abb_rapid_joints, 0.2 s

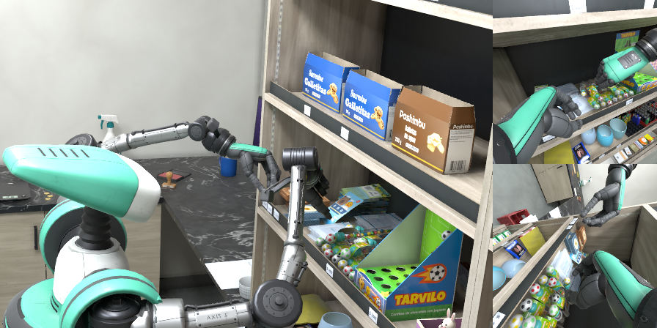R joints 94 11 -45 81 68 -85 -42, 554 51 113, 63 -2 -78, 1 100 -2, 18, tips 15 24 125, 15 70 126, 7 44 75, -10 40 66, -21 39 59. L joints -9 109 42 113 117 -45 38, 472 198 124, 19 -55 -81, -95 10 -30, 5, tips 15 -37 125, 21 -57 125, 4 -57 125, -13 -57 122, -28 -60 109. Torso joints 305. Base. Camera -201 -1465 745, 33 89 -30, 94 -33 5
T_ROB_R: MoveAbsJ [94.1,11.1,-44.9,80.9,67.8,-85.0,-41.9], vmax, fine, tool0;
T_ROB_R: g_MoveTo 18.1;
T_ROB_R: Set_thumb [15.0,23.7,124.6];
T_ROB_R: Set_index [15.2,69.6,125.7];
T_ROB_R: Set_middle [6.5,44.0,74.6];
T_ROB_R: Set_ring [-10.2,40.5,65.7];
T_ROB_R: Set_little [-21.2,39.1,59.2];
T_ROB_L: MoveAbsJ [-9.0,108.9,42.4,113.0,116.9,-45.4,37.7], vmax, fine, tool0;
T_ROB_L: g_MoveTo 5.2;
T_ROB_L: Set_thumb [14.7,-36.8,124.5];
T_ROB_L: Set_index [21.2,-57.1,125.2];
T_ROB_L: Set_middle [4.1,-56.7,125.1];
T_ROB_L: Set_ring [-12.5,-57.2,121.8];
T_ROB_L: Set_little [-27.8,-59.6,109.4];
Set_torso [304.9];
Set_base [0.0,0.0,0.0];

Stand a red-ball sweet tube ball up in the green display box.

T_ROB_R: MoveAbsJ [91.9,11.2,-45.4,81.4,67.1,-83.3,-42.0], vmax, fine, tool0;
T_ROB_R: g_MoveTo 17.8;
T_ROB_R: Set_thumb [15.3,24.6,124.6];
T_ROB_R: Set_index [15.1,69.8,125.7];
T_ROB_R: Set_middle [6.5,43.9,74.7];
T_ROB_R: Set_ring [-10.3,40.4,65.8];
T_ROB_R: Set_little [-20.9,39.2,59.3];
T_ROB_L: MoveAbsJ [-9.0,108.8,42.4,113.1,116.9,-45.4,37.7], vmax, fine, tool0;
T_ROB_L: g_MoveTo 5.3;
T_ROB_L: Set_thumb [14.6,-36.7,124.1];
T_ROB_L: Set_index [21.2,-57.2,125.2];
T_ROB_L: Set_middle [4.1,-56.9,125.2];
T_ROB_L: Set_ring [-12.5,-57.1,121.8];
T_ROB_L: Set_little [-27.8,-59.4,109.4];
Set_base [-0.1,0.0,0.0];
